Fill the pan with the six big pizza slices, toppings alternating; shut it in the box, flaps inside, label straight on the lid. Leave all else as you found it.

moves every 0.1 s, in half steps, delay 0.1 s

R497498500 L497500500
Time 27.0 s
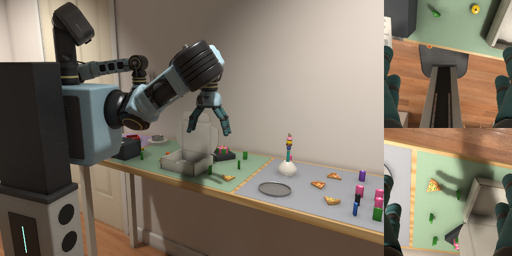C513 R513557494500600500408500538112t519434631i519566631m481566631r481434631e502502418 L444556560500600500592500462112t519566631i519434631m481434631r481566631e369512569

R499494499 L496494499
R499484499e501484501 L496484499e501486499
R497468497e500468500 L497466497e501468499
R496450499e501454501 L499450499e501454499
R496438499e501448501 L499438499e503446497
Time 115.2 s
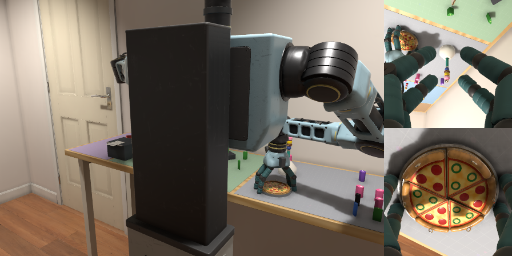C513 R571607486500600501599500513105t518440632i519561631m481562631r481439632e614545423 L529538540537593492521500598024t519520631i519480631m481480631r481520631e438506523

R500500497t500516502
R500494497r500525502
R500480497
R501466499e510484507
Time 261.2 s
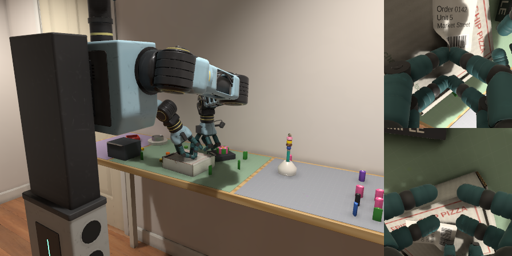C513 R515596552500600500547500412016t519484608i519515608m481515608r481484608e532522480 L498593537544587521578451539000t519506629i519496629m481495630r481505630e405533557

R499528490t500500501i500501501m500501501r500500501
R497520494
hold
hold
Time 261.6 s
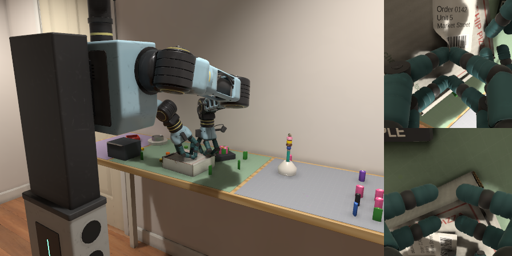C513 R515600551500600501539500408015t519484609i519515609m481515608r481485608e533524478 L498593537544587521578451539000t519506629i519496629m481495630r481505630e405533557

Rm500502502r500498502
hold
Rr500498503
Rm500502503 L500498500499500496500
Rm500503503r500497503 L499494504494500492500
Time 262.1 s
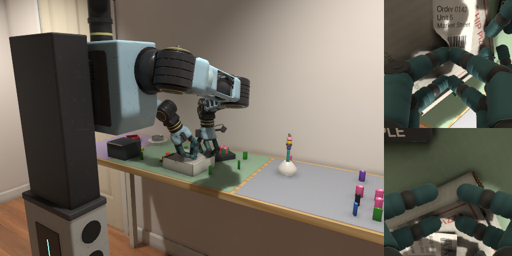C513 R515600551500600500539501408016t519484609i519516609m481515608r481485607e532524478 L498593537544587521578451539000t519506629i519496629m481495630r481505630e405533557

Rr500497504 L496488507491500486500t500484492i500528481
Rm500503503 L494484511487500482500
L493482513486498480500
Rm500504503r500496504 L493480516484498479500
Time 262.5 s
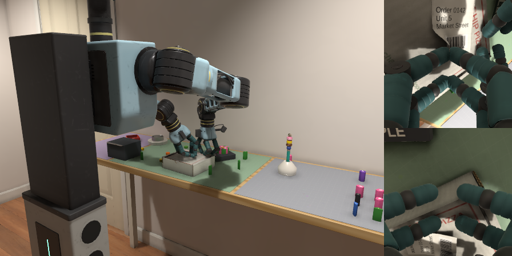C513 R515600551500600501539501408016t519484609i519516609m481515608r481485608e532524478 L498592538551585517574447542000t519506629i519496629m481495630r481505630e399533558

L494478517486498480500
Rm500504504 L494478517487498482500
Rr500495504 L494478514487498482500
L496478513490496482500
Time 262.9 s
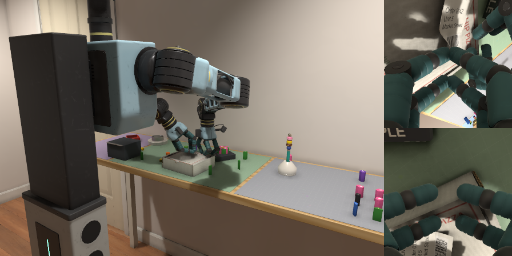C513 R515600551500600501539501408016t519484609i519516609m481515608r481485608e532524478 L497589540559580511568444547000t519507630i519496629m481495630r481505630e394533558

L496482510
Rm500505504r500495504 L497490506497498492500
Rr500494505
L500498500
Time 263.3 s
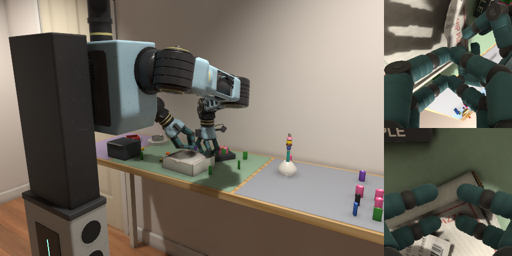C513 R515599551500600500539501408016t519484609i519516609m481515609r481485608e532524478 L497586542565576509563441550000t519507630i519496629m481495630r481505630e389533558

hold
hold
Rm500505504
Rm500506504r500493505
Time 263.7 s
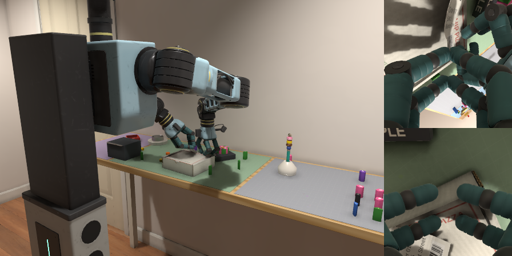C513 R515599551500600501539501408016t519484609i519516609m481515609r481485609e532524478 L497585542565575509562440551000t519507630i519496629m481495630r481505630e388533558

L499498499503500497500
L499494499506498494500
L497490500513496490500
L497488497518496490500
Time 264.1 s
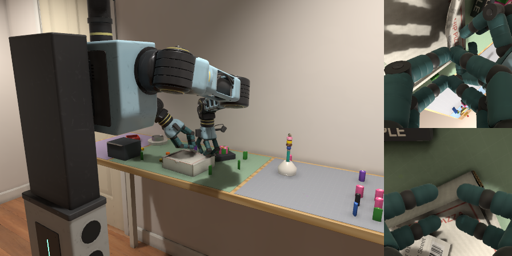C513 R515599551500600501539501408016t519484609i519516609m481516609r481485609e532524478 L497585542567573511560437549000t519507630i519496629m481495630r481505630e387534558

Rr500492505 L496490496523496491500
L496490493525496494500
L493492490527498496500
L493494487527498498500
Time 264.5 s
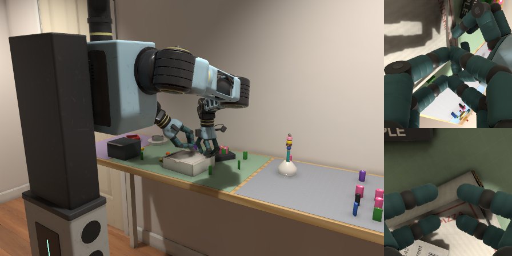C513 R515599550500600501539501408016t519484609i519516609m481516609r481484609e532524478 L496583542570569521557430543000t519507630i519496629m481495630r481505630e387535557

L494496489524498498500
hold
hold
Rm500506504r500492505
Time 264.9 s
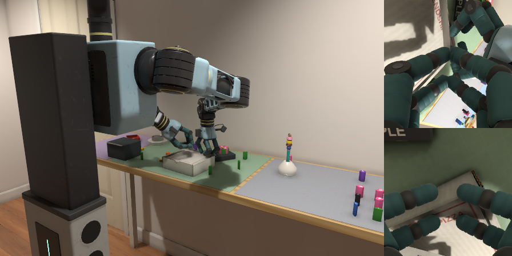C513 R515599550500600501539501408016t519484609i519516609m481516609r481484609e532524478 L495582541570565529556424534000t519507630i519496629m481495630r481505630e388537556

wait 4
L500502500
hold
Rm500505504
hold
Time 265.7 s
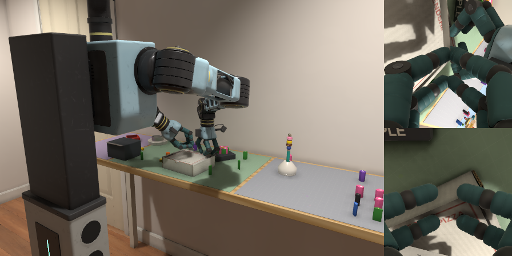C513 R515599550500600501539501408016t519484609i519516609m481516609r481484609e532524478 L495583541570565530556424534000t519507630i519496629m481495630r481505630e388538556

hold
Rr500493505 L491500497503516500500
L484500493508530500500
L477498492511542500500
L476498490511546500500
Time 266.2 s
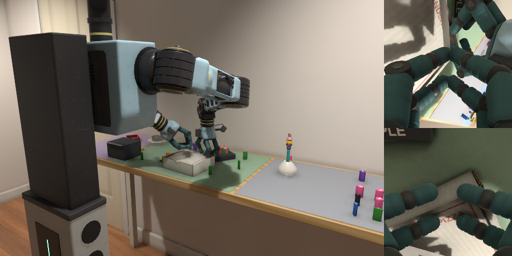C513 R515599550500600501539501408016t519484609i519516609m481516609r481484609e532524478 L494583540573564523560423524000t519507630i519496629m481495630r481505630e384535557

L476500490511546500500
L479502490511546500500
Rm500505503 L482504490511546500500
L484504493511546500500
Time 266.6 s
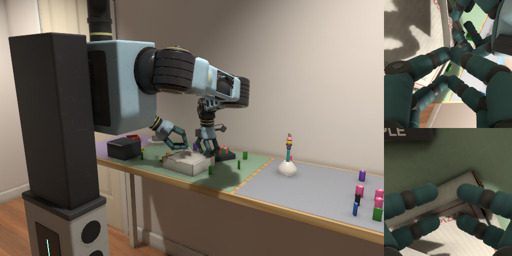C513 R515599550500600501539501408016t519484609i519516609m481516609r481484609e532524478 L490583538577563509563423505000t519507630i519496629m481495630r481505630e379530559

L486506494513548498500
Rm500504503 L489508494513548498500
L491510494513550498500
Rr500494505 L493510496513550498500e550406524
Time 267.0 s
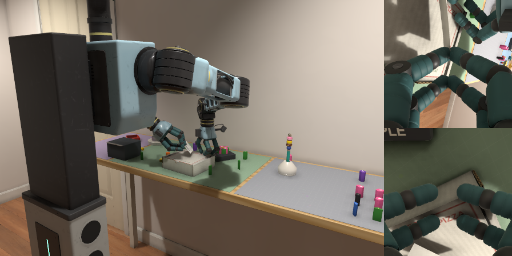C513 R515599550500600501539501408016t519484609i519516609m481517609r481484609e532524478 L488584537578563492561423482000t519507630i519496629m481495630r481505630e377522561

L496510499513550498500e574390522
L494510500513548501500
L494512503514546503500
L493512501513544501500e575422498
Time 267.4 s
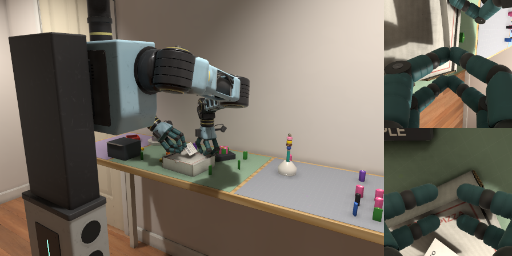C513 R515599551500600501539501408016t519484609i519516609m481517609r481484609e532524478 L488586536574563475551424461000t519507630i519496629m481495630r481505630e386507564

L496508501510532501500e552452495
hold
Rm500503503 L499502499
hold
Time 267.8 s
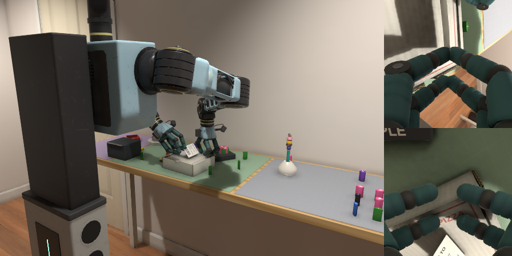C513 R515599551500600501539501408016t519484609i519516609m481517609r481484609e533524478 L487587536569565467544426449000t519507630i519496629m481495630r481505630e396498564

hold
L499500499
L499504499
L499508499
L500512497
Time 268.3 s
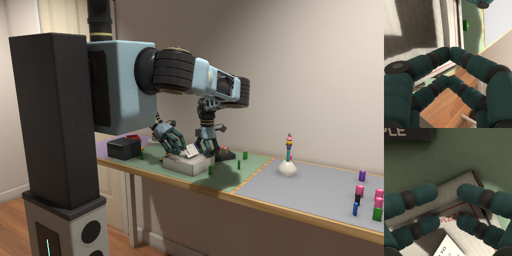C513 R515599550500600501539501408016t519484609i519516609m481516609r481484609e533524478 L487588536568565466544427448000t519507630i519496629m481495630r481505630e396498564

L500512500503500503500
L499512501
Rm500502502 L497512503503500506500
L494512503503500506500
